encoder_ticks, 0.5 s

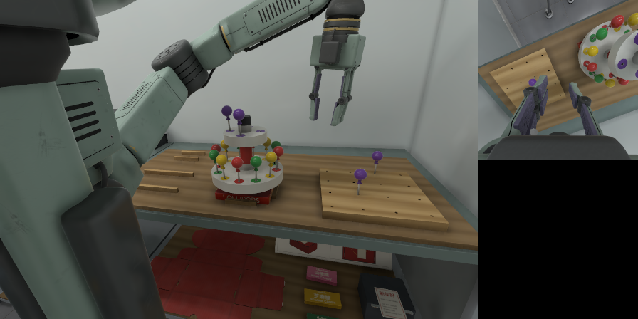R joints 4 116 70 85 65 115 -67, 529 -370 226, 2 9 -100, 51 85 9, 38. Torso joints 607. Base. Camera 6 -255 335, 92 14 -38, 12 -99 -6
2098,3363,2843,3015,2789,3361,1281,38,607,0,0,2048

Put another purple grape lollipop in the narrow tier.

2299,3404,2996,2791,2819,3365,1805,38,607,0,0,2048
